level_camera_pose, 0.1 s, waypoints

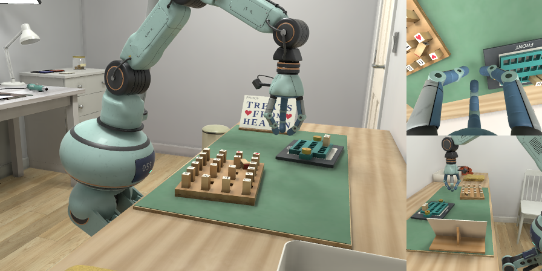R 223 237 1033, -1 100 -1, 92 1 38, 24, tips 0 -20 146, 17 10 146, -17 10 146. Base. Camera 345, 1 24 97, 100 -3 0
R556559508499600499592501538024t500500500i500500500m500500500 B500500500

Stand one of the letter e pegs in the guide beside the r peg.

R546559502499600499598501518024
